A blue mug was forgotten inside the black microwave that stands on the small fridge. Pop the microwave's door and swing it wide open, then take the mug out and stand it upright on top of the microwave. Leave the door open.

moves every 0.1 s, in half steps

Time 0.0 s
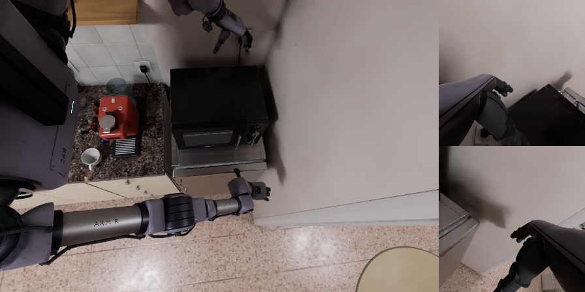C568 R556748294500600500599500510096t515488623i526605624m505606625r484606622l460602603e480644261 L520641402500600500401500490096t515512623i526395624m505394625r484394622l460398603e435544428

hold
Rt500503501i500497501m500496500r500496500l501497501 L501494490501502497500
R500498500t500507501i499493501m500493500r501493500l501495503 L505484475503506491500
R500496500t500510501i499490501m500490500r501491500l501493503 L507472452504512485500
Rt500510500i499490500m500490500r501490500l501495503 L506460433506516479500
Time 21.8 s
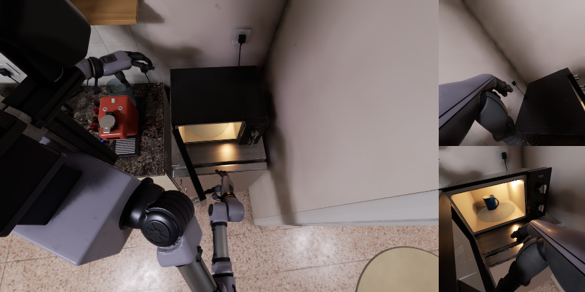C568 R507744302438575525549512586096t515488623i526605624m505606626r484606622l461601604e510676193 L435660385537590524427544448096t515512623i526395624m505394625r484394622l460398603e344570357

R428512471502482503500
R434510477502484503500
R438508483499484503500
R443508487499486503500
R446508490501488504500
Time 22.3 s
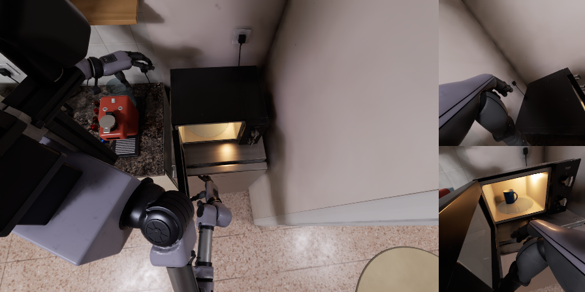C568 R487747295433573515534512593096t515488623i526605624m505606626r484606622l461601604e492680191 L435660385537590524427544448096t515512623i526395624m505394625r484394622l460398603e344570357

R445508489501488504500
R446508490501488502500
R452508493501488502500
R464506500502492503500
R491502518505498504500
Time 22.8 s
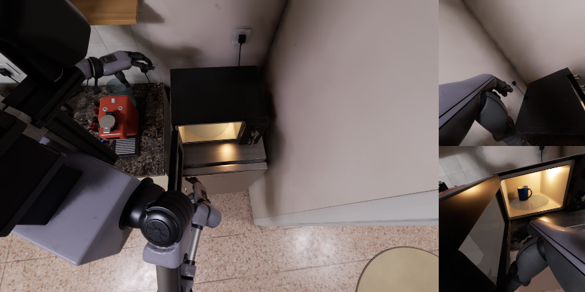C568 R473749293430571510524511596096t515488623i526605624m505606626r484606622l461601604e475684193 L435660385537590524427544448096t515512623i526395624m505394625r484394622l460398603e344570357

R514502536506504506500
R537502559510510508500
R546500577514514510500
R552500586515516512500
R555500591515516512500
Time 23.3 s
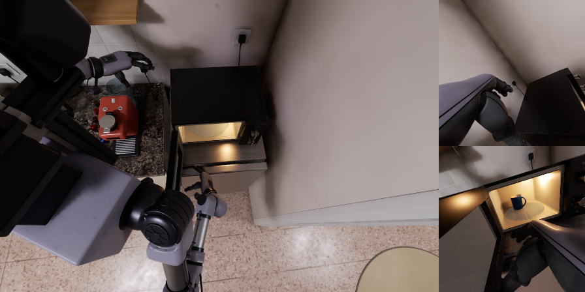C568 R482749310426564523533503594096t515488623i526605624m505606626r484606622l461601604e484694203 L435660385537590524427544448096t515512623i526395624m505394625r484394622l460398603e344570357

R553500587515516512500
R554500589517518511500
R553502587517518511500
R552502590517516511500
R554502592515516512500
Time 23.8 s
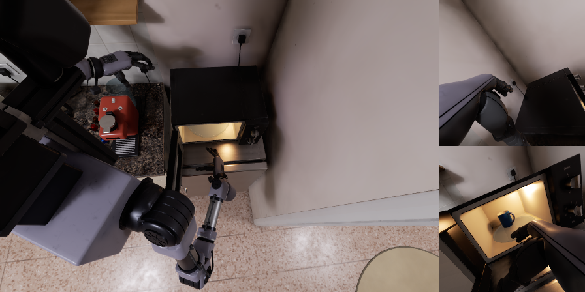C568 R496749335425550543546494588096t515488623i526605624m505606626r484606622l461601604e492704220 L435660385537590524427544448096t515512623i526395624m505394625r484394622l460398603e344570357

R552500590515516512500
R550500582514516510500
R546502577514516510500
R534502559512512507500
R523500538507508503500
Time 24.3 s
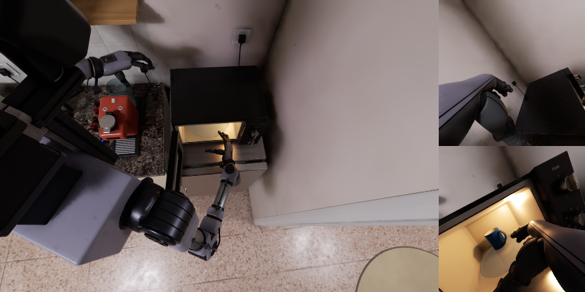C568 R508748356427537557558489581096t515488623i526605624m505606626r484606622l461601604e497710239 L435660385537590524427544448096t515512623i526395624m505394625r484394622l460398603e344570357

R511502517
R502500503500502500500
hold
hold
R499502517503502501500
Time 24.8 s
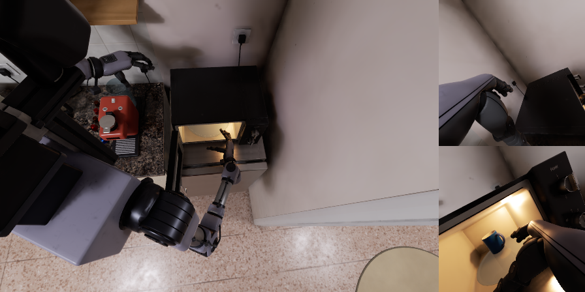C568 R510748359428535560560488579096t515488623i526605624m505606626r484606622l461601604e497710241 L435660385537590524427544448096t515512623i526395624m505394625r484394622l460398603e344570357

R498504537506504501500
R497506560508508502500
R497508572510510501500
R498510583510512501500
R497510586510512501500
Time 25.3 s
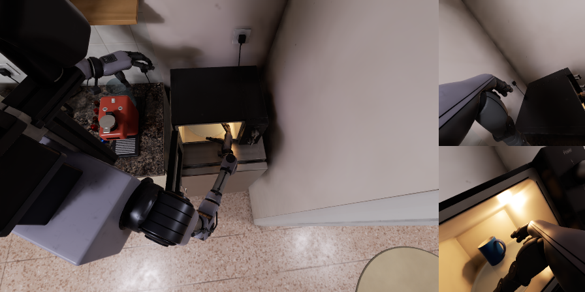C568 R510750373432530566565483574096t515488623i526605624m505606626r484606622l461601604e494713257 L435660385537590524427544448096t515512623i526395624m505394625r484394622l460398603e344570357

R495510587511512502500
R494510585510512501500
R489508582509510499500
R482506577507508500500
R470502568503506501500
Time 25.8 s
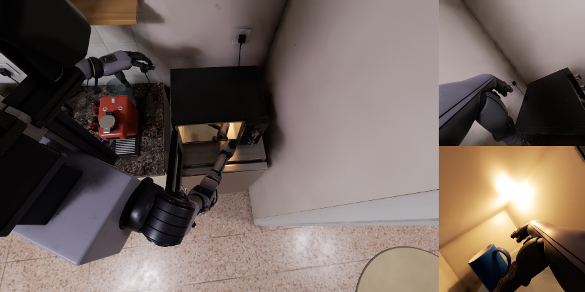C568 R507752399439522576572477565096t515488623i526605624m505606626r484606622l461601604e495709280 L435660385537590524427544448096t515512623i526395624m505394625r484394622l460398603e344570357

R464502558
R459502551500502500500
R464500548500502500500
R468500543499502498500
R469500540
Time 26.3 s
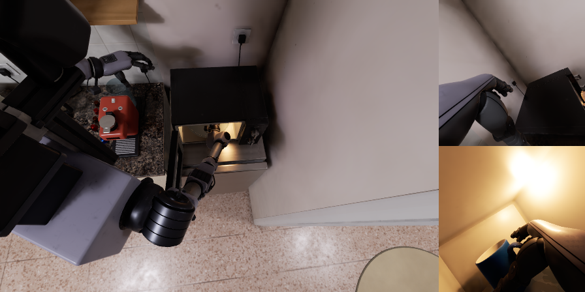C568 R498752413441521578574476563096t515488623i526605624m505606626r484606622l461601604e492704295 L435660385537590524427544448096t515512623i526395624m505394625r484394622l460398603e344570357

R476502533
R482500524500502500500
R492500513
hold
hold
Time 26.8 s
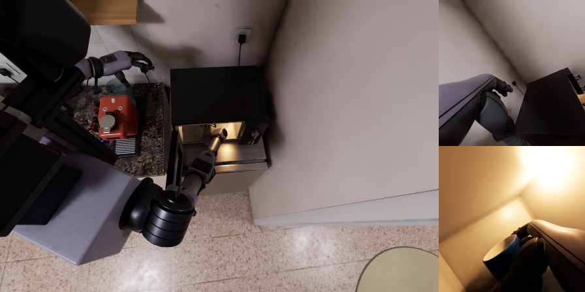C568 R493752418442522578575476562096t515488623i526605624m505606626r484606622l461601604e493699303 L435660385537590524427544448096t515512623i526395624m505394625r484394622l460398603e344570357

hold
R497500499t500503501i500499501m500498500r500498500l500498501
Rt500506501i500496501m500495500r500495500l501496502
R497502499t500506501i499495501l501496502
R499500498t500505500i500497500m500495500r500495500l501495502
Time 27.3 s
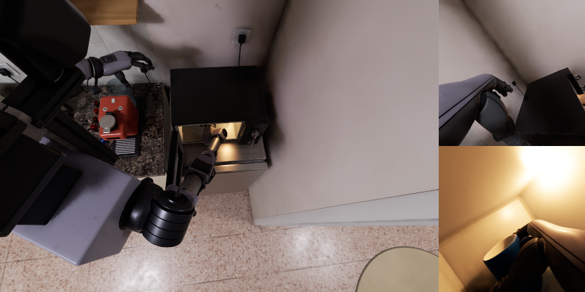C568 R493752418442522578575476562092t515494624i525599626m505602625r484602622l462596606e493700303 L435660385537590524427544448096t515512623i526395624m505394625r484394622l460398603e344570357

Rt500505500i500504499m500496500r500495500l501495502
Rt500501500m500495500r500495500l501495502
Rm500495500r500495500l501495501
Ri500502499m500495500r500495500l501496500
Rm500495500r500495500l501495500
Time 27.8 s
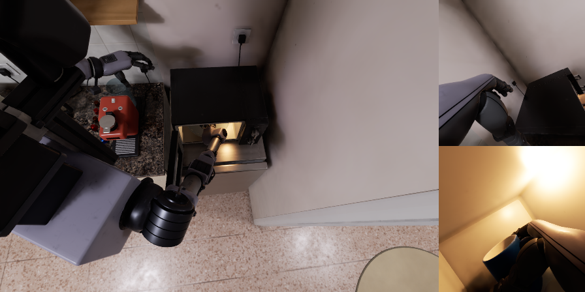C568 R493752418442522578575476562089t515495624i526602625m505594625r485594622l464586610e493700303 L435660385537590524427544448096t515512623i526395624m505394625r484394622l460398603e344570357

Rm500495500r500495500l501496500
R503490493500498500500m500495500r500495500l501495500
R508482483m500495500r500495500l501495500
R514486460500496500500m500495500r500495500l501496500
R520494439500492500500m500499500r500495500l501495500
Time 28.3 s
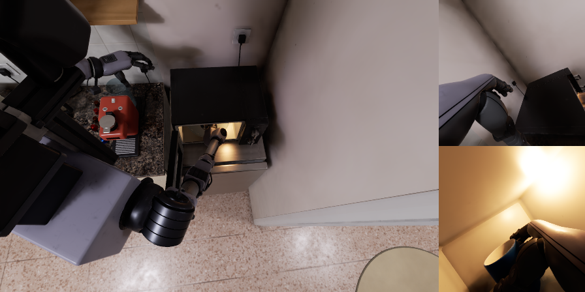C568 R495749414440522577573476564083t515495624i525599626m505587626r486586622l465578609e489705294 L435660385537590524427544448096t515512623i526395624m505394625r484394622l460398603e344570357

R525498419500488500500t500513502i500499501m500498500r500504500l497512499
R527498407500486500500t500525501i500493501m500495499
R528498405501486502500t501533499i499487502m500492499l498510499
R528498405501486502500t500492499i501505499m500499500r500498500l501497500
R529498402500484500500t499484499i501506498r500495500l502492501
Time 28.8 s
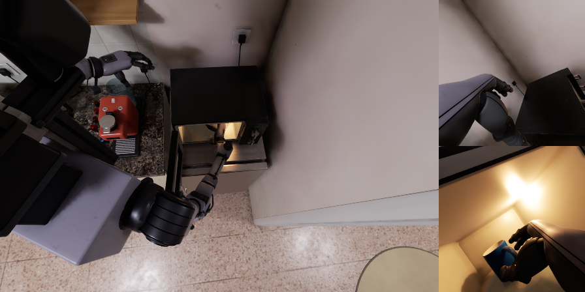C568 R502749389431522569565476572052t516520625i525592628m505581625r485589622l463588609e491712270 L435660385537590523427544448096t515512623i526395624m505394625r484394622l460398603e344570357

R530498404500484500500t499487499i501505498
R531498402501484502500r500495500l501495500
R528500405501486502500t500503499i500498499m500501500r500495500l501496500
R528500405501486502500t500505500i500497500r500495500l501496500
R526496406501484502500t500505500i500496500r500495500l501496500
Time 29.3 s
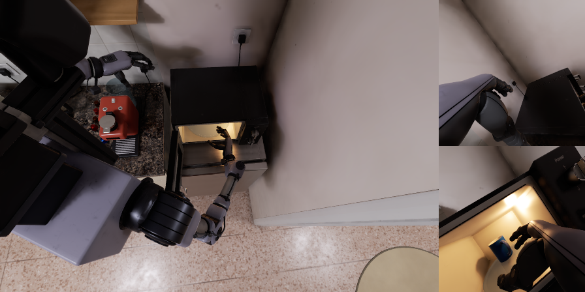C568 R508749365423522560556477580067t515508624i525595626m505584625r486581622l465579609e503710249 L435660385537590523427544448096t515512623i526395624m505394625r484394622l460398603e344570357

R521482419501484502500t500505500i500495500r500495500l501496500
R508462440502486499500t500504500r500495500l501496500
R491438465500488500500t500504500i500496500r500495500l501496500
R479416483501490502500t500504500i500495500r500495500l501496500
R472406494501490502500t500504500r500495500l501496500
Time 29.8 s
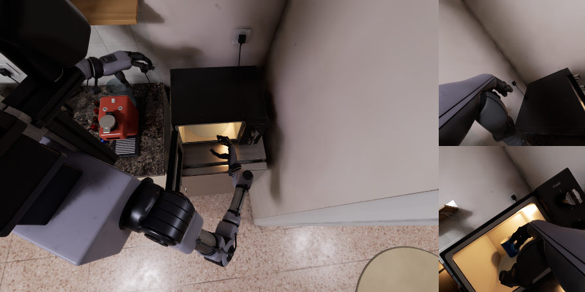C568 R509736348416522549545476586056t515515624i524588626m505584625r487573622l467572609e512703233 L435660385537590523427544448096t515512623i526395624m505394625r484394622l460398603e344570357

R467400498500490500500t500504500i500496500r500495500l501495500
R467398498500492500500t500504500i500495500r500495500l501495500
R467398498501492502500t500504500i500495500r500495500l501495500
R468398499501490502500t500504500i500495500r500495500l501495500
R469400501501490502500t500504500i500495500r500495500l501495500
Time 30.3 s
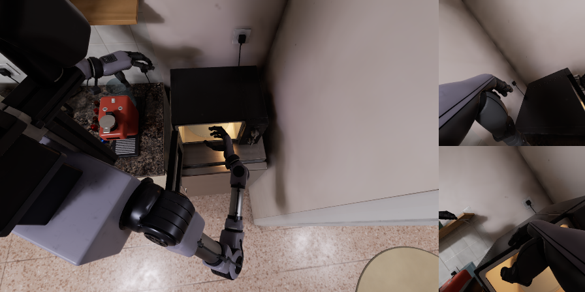C568 R501708347412522542537477590046t515521624i524581626m505584625r488564622l468564610e519697225 L435660385537590524427544448096t515512623i526395624m505394625r484394622l460398603e344570357

R473406506501492502500t500504500i500495500r500495500l501494500
R479418516t500504500i500495500r500495500l501494500
R496440541t500504500i500495500r500495500l501494500
R510464563501502502500t500504500i499495500r500495500l501494500
R525486582500508500500t500504500i499495500r500495500
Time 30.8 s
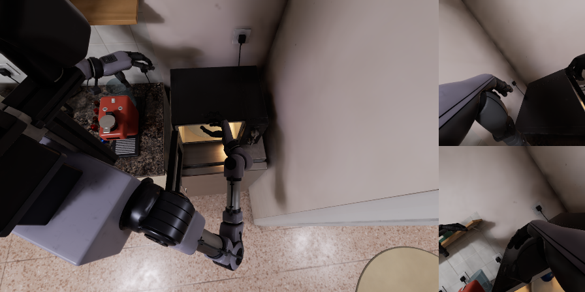C568 R498689355410522539534477591036t515527624i523572626m505584625r488557622l470555610e518701234 L435660385537590524427544448096t515512623i526395624m505394625r484394622l460398603e344570357

R535500592500510500500t500504500i499494500r500494500
R539506599502510499500t500504500i499494500
R540506601502512499500t500504500i499494500
R538508597500512500500t500504500i499494500
R537508593500512500500t500504500i499494500
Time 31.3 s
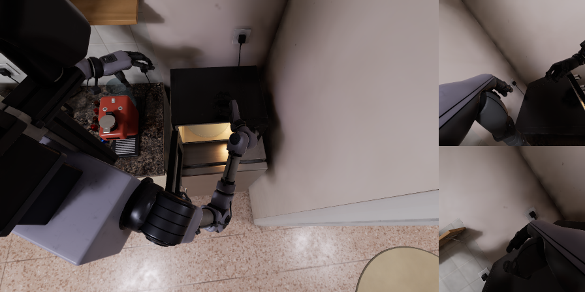C568 R508690381414521547542476588026t515533624i522563626m505584625r489551622l471553610e508708264 L435660385537590524427544448096t515512623i526395624m505394625r484394622l460398603e344569357

R533510582499510498500t500504500i499494500
R526516564499508498500t500504500i499494500
R516524535499506498500t500504500i499494500
R508528516t500504500i499493499
R503520505t500504500
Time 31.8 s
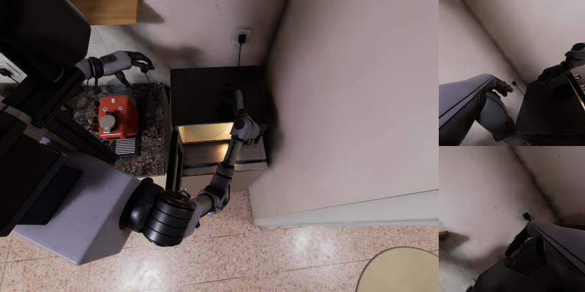C568 R514695396417522551547477585015t515539624i521553626m505584625r489551622l471553610e506707278 L435660385537590524427544448096t515512623i526395624m505394625r484394622l460398603e344570357

R501508502500502500500t500504499m500498500r499510500l498508500
Rt501515494i499491497m500494500r499511500l498510500
Rt500503500i500498500m500497500r500498500l500498500
Rm500496500r500495500l501494500
Rm500495500r501494500
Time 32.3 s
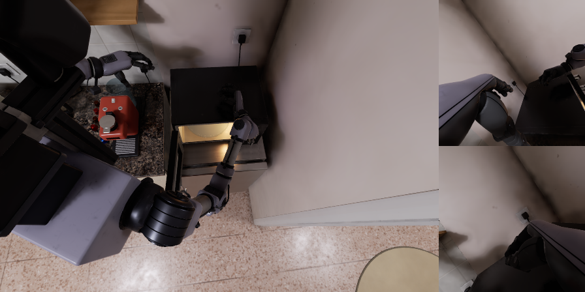C568 R514696396417522552547477585009t514542625i521552626m505580625r489554622l470555610e506707278 L435660385537590524427544448096t515512623i526395624m505394625r484394622l460398603e344570357

Ri500498499r500497500l501497499
Rm500495500
Rm500495500l500499500
R498500489t501491499i501508499m500488500r499507499l498507500
R495498470500498500500t501489499i501507499m500491500r499513500l497513500
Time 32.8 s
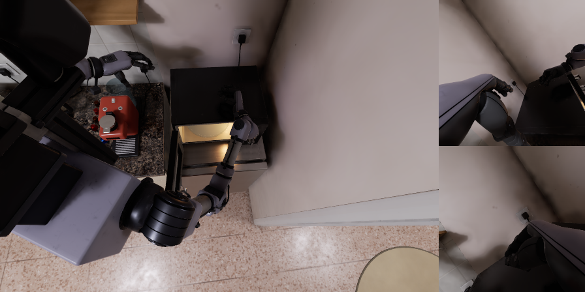C568 R514696395417522552547477585006t515540625i521554625m505570625r489553622l471554609e506707277 L435660385537590524427544448096t515512623i526395624m505394625r484394622l460398603e344570357

R487498444t500486500i501514500m500498500r499515500l498511500
R481498421500496500500t500487500i501514501m500506500r499509500l498511500
R476498406500494500500t500488500i501514500m500509500r499509500l498510500
R476496398498494501500t500488500i501512500m500510500r499510500l498512500
R475496397498494501500t500489500i501511500m500511500r499511500l498510500
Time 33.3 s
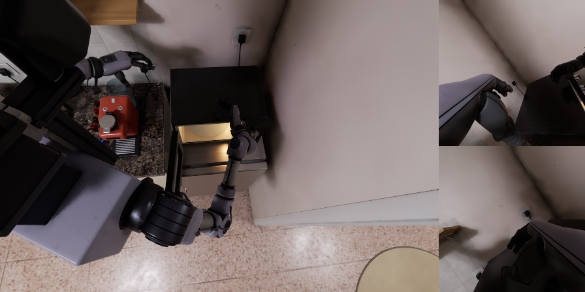C568 R509695373416523549545477587040t515520625i523575625m505574625r487572622l466573609e510708253 L435660385537590523427544448096t515512623i526395624m505394625r484394622l460398603e344570357

R476496398500494500500t500489500i501510500m500511500r499512500l497512500
R477502405500494500500t500489500i501510500m500511500r499513500l498509501
R481518414498496501500t500489500i501510500m500511500r499513500l498508500
R490542435t500489500i501511500m500511500r499512500l499506498
R500568457498502501500t500489500i501511500m500510500r499511500l498510496
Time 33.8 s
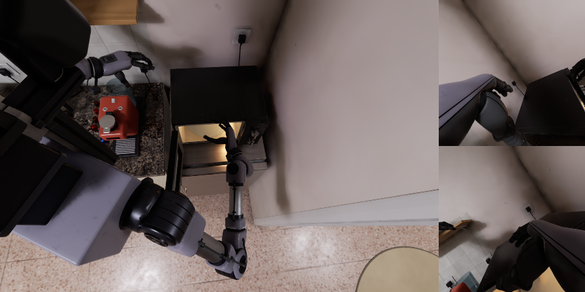C568 R503699349415523546542478588075t515502625i525592626m505592626r485593622l463589609e522695224 L435660385537590523427544448096t515512623i526395624m505394625r484394622l460398603e344570357

R509586482498506501500t500489499i501509500m500510500r499509500l498507497
R514598496497508499500t500490498i501509499m500510500r499508500l498511495
R516604499497508499500i501506499m500507500r499507500l498509496
R519606499496508498500t500496499
R519606504494508499500l499504498
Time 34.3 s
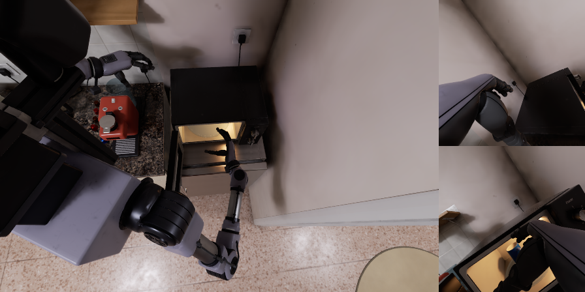C568 R507725347418524552548480585096t515488623i526605624m505606626r484606622l461601604e513700225 L435660385537590524427544448096t515512623i526395624m505394625r484394622l460398603e344570357

R516602509494508499500
R511588524491510497500
R504570545487512494500
R499546556487512494500
R498526547488510496500
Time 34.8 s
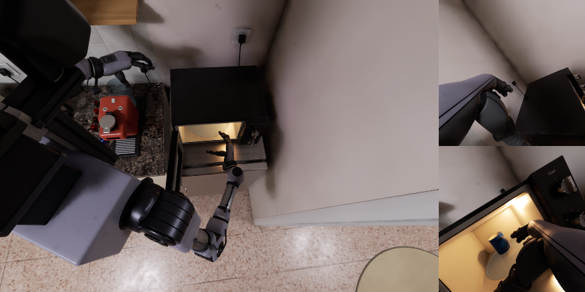C568 R509747356424530557556486582096t515488623i526605624m505606626r484606622l460602603e501709239 L435660385537590524427544448096t515512623i526395624m505394625r484394622l460398603e344569357

R500512529491506497500
R499504510
R499500503
hold
hold
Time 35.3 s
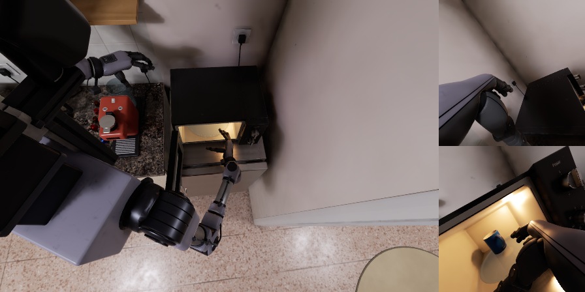C568 R509749360426534558558488581096t515488623i526605624m505606626r484606622l460602603e498710242 L435660385537590524427544448096t515512623i526395624m505394625r484394622l460398603e344570357

R500502514503502501500
R499506532506506501500
R497508553507508500500
R497508564510510501500
R498510576512512499500
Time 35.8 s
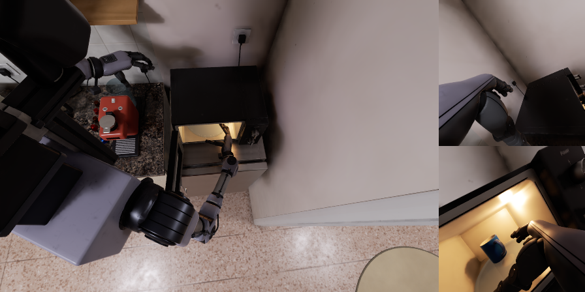C568 R509750372429529565563483576096t515488623i526605624m505606626r484606622l460602603e496712252 L435660385537590524427544448096t515512623i526395624m505394625r484394622l460398603e344570357

R500512579512514499500
R499512582513514501500
R497510579510514501500
R488508573507512500500
R475506567504508499500
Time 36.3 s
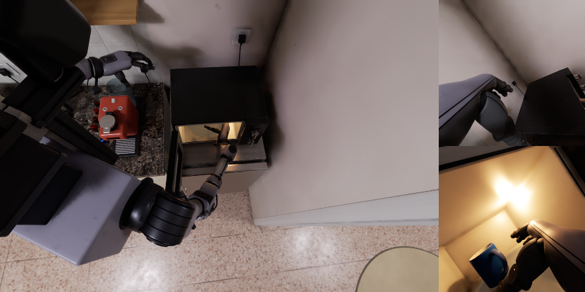C568 R507752393437522575571477566096t515488623i526605624m505606626r484606622l460602603e495711273 L435660385537590524427544448096t515512623i526395624m505394625r484394622l460398603e344570357

R469504559503506501500
R465502552500506500500
R465500545
R467500541500502500500
R472500540500502500500
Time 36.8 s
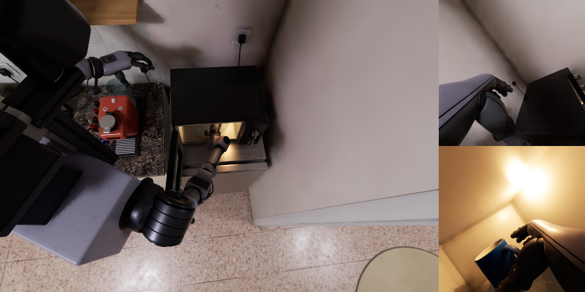C568 R498753407440521577574476563096t515488623i526605624m505606626r484606622l460602603e491708287 L435660385537590524427544448096t515512623i526395624m505394625r484394622l460398603e344570357

R474500537500502500500
R477500530500502500500
R483500521
R491500511
hold
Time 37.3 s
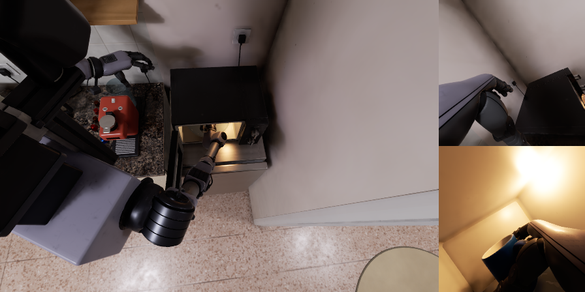C568 R493752413441521578574476562096t515488623i526605624m505606626r484606622l460602603e490705295 L435660385537590524427544448096t515512623i526395624m505394625r484394622l460398603e344570357

R502502499
hold
hold
Rt500507502i500498501m500499500r500498500l500499501
Rt500510502i500495501m500496500r500495500l501497502
Rt500509501
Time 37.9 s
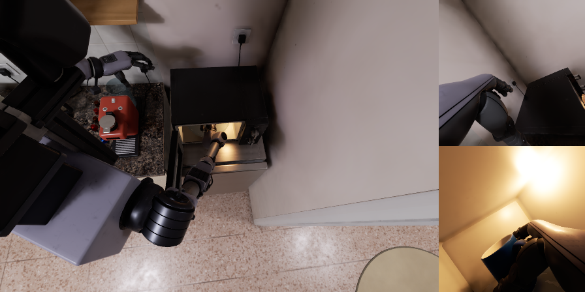C568 R494753413441521578574476562095t515493624i526603625m505604626r484604622l461601604e490705295 L435660385537590524427544448096t515512623i526395624m505394625r484394622l460398603e344570357

Rt500505500i499495500m500496500r500496500l501497501
Rt500503500i500495500m500496500r500496500l501496502
Rt500504500i500495500m500496500r500496500l501495502
Rt500505500i500495500m500496500r500496500l501495502
Rt500504500i500501500m500496500r500496500l501497501
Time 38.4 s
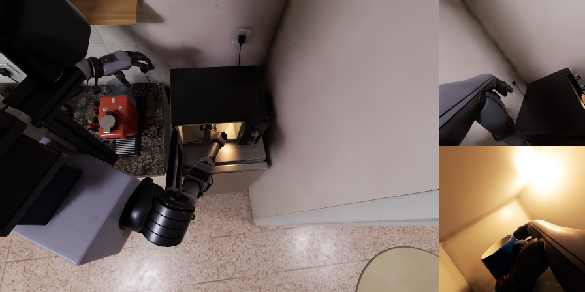C568 R494753413441521578574476562080t515501624i525595625m505597626r485596622l463592608e490705295 L435660385537590524427544448096t515512623i526395624m505394625r484394622l460398603e344570357

R500500500t500499500i500501500m500496500r500496500l501498501
Rt500499500m500496500r500496500l501496501
Rm500495500r500496500l502492501
Rm500495500r500496500
Rm500495500r500496500l501495500
Rt500501500i500499500m500500499
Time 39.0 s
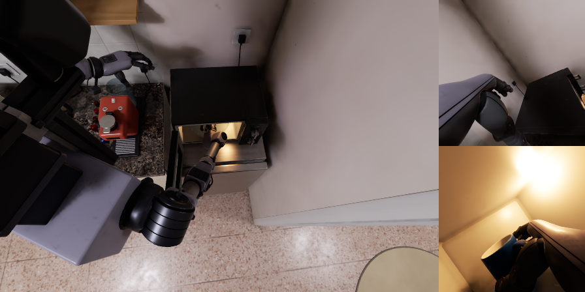C568 R494753413441521578574476562078t515500624i525597625m505591626r485590622l464583609e490705295 L435660385537590524427544448096t515512623i526395624m505394625r484394622l460398603e344570357

Rt500513501i500493501m500498500l499505500
Rt501525499i499487501m500494499
Rt501532497i499483501m500491499
Rm500490499
Rt501530497i499481501m500489499r500498500l500499500
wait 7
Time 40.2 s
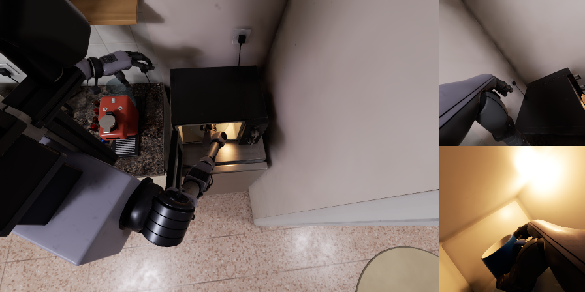C568 R494753413441521578575477563073t515505625i525595626m505590625r486586622l464587609e490705295 L435660385537590524427544448096t515512623i526395624m505394625r484394622l460398603e344570357

R504490495
R507482486
R513482470502496499500
R520488453500492500500
R527492432500488500500t506530497i499482500m500488499
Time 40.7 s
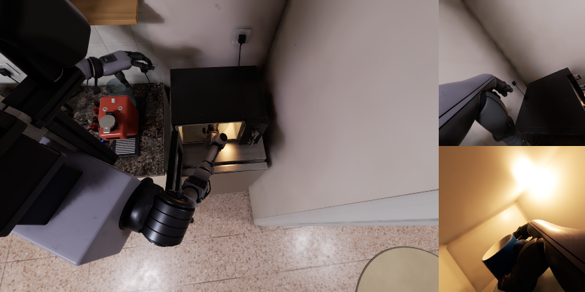C568 R497750406439521576573477565073t512505625i525594626m505591625r486586622l464587609e488709286 L435660385537590524427544448096t515512623i526395624m505394625r484394622l460398603e344570357

R530496418500486500500
R532498411500484500500
R532496414503482501500
R532496414503482501500
R533496413500484500500
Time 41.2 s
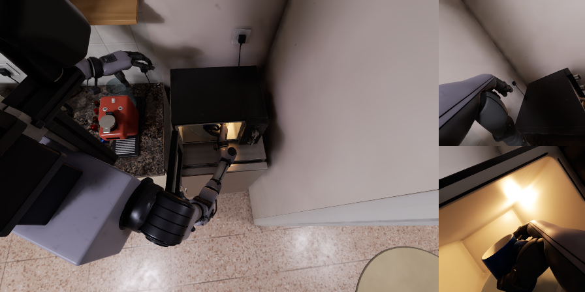C568 R504749383428521566562476575073t514504625i525594625m505590625r486586622l464587609e495712266 L435660385537590523427544448096t515512623i526395624m505394625r484394622l460398603e344570357

R532496414500484500500
R532496414501482502500
R533496413501482502500
R532496414500484500500
R525488421500484500500
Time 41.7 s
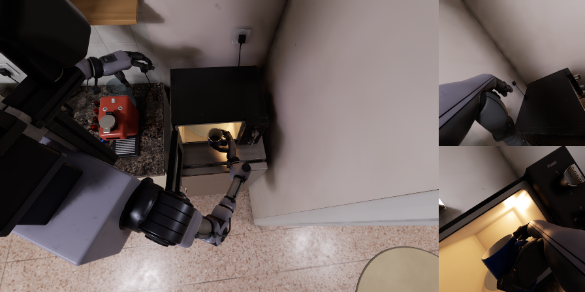C568 R513749358419522554550476583073t514504625i525594625m505590625r486586622l464587609e508708248 L435660385537590523427544448096t515512623i526395624m505394625r484394622l460398603e344570357

R515476435501484502500
R501454454501486502500
R485436474501488502500
R472418490500488500500t506530497
R466408496500488500500
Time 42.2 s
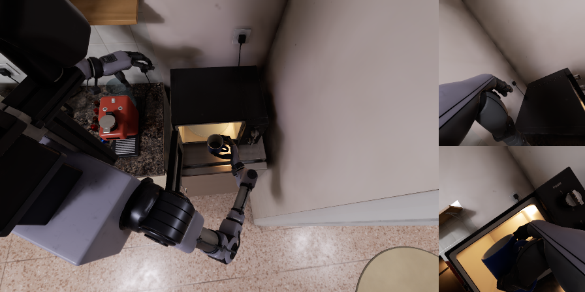C568 R511735347413522544539477589073t514504625i525594625m505590625r486586622l464587609e515702235 L435660385537590523427544448096t515512623i526395624m505394625r484394622l460398603e344570357

R463404498501488502500
R463402498501488502500
R463404498500488500500
R463404498500488500500
R464406500501490502500
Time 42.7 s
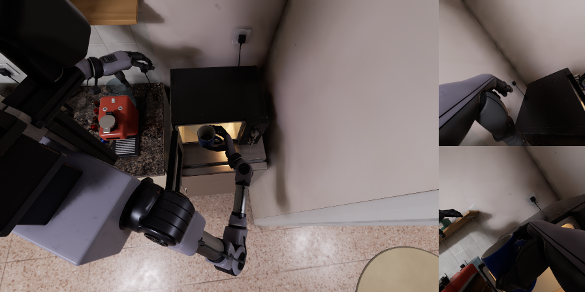C568 R501708346408522534529477593073t516504625i525594625m505590625r486586622l464587609e521697228 L435660385537590524427544448096t515512623i526395624m505394625r484394622l460398603e344570357

R466410503501490502500
R476420514
R488438529t503531497m500490499
R505462552503504501500
R521482572503510501500
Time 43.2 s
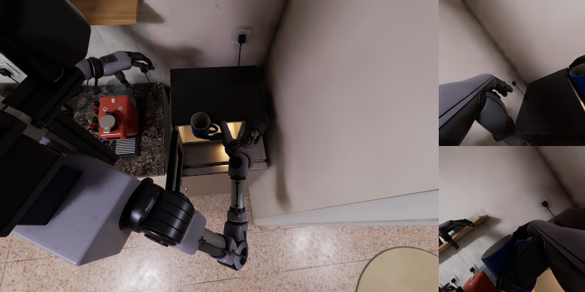C568 R496690352407521531526476594073t515504625i525594625m505590625r486586622l464587609e521699235 L435660385537590524427544448096t515512623i526395624m505394625r484394622l460398603e344570357

R532496584500512500500
R538502590500514500500
R540504593500516500500
R540506593500518500500
R537506593500518500500
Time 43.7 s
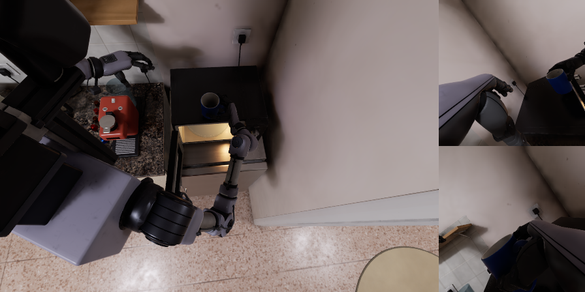C568 R506691376412521542537477590073t515504625i525594625m505590625r486586622l464587609e511708260 L435660385537590524427544448096t515512623i526395624m505394625r484394622l460398603e344569357

R537506588500516500500
R531508573502514499500
R524514554501512497500
R513522530
R507526514500504500500
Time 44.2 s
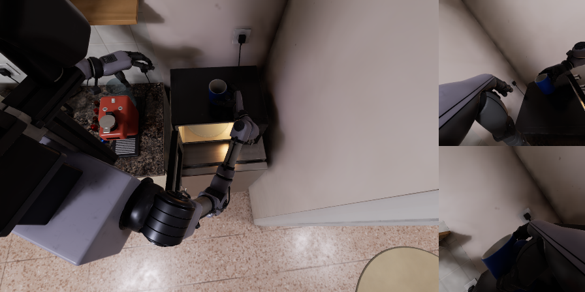C568 R513694394417521551546476585073t515504625i525594625m505590625r486586622l464587609e507707277 L435660385537590524427544448096t515512623i526395624m505394625r484394622l460398603e344570357

R504518502
R502508499
hold
hold
hold
R500502500
